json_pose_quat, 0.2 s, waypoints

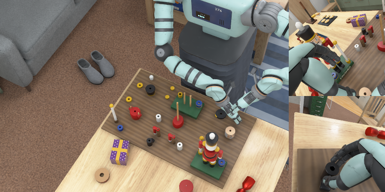R 328 248 47, -29 25 -92, 65 76 0, 28, tips 13 19 105, 20 59 105, 5 59 105. L 396 260 260, -9 -24 -97, -94 34 0, 60, tips 13 -3 105, 20 -75 106, 6 -76 105. Base. Camera 1242 452 1755, -41 -32 -85, -50 86 -9
{"right": {"position": [0.328, 0.248, 0.047], "rotation": [0.182, -0.343, -0.919, -0.067], "gripper": 0.028, "thumb": [0.013, 0.019, 0.105], "index": [0.020, 0.059, 0.105], "middle": [0.005, 0.059, 0.105]}, "left": {"position": [0.396, 0.260, 0.260], "rotation": [0.106, 0.567, -0.813, 0.076], "gripper": 0.060, "thumb": [0.013, -0.003, 0.105], "index": [0.020, -0.075, 0.106], "middle": [0.006, -0.076, 0.105]}, "base": [0.000, 0.000, 0.000]}

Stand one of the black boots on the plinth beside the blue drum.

{"right": {"position": [0.328, 0.248, 0.045], "gripper": 0.020, "thumb": [0.013, 0.024, 0.105], "index": [0.020, 0.055, 0.105], "middle": [0.005, 0.054, 0.105]}}
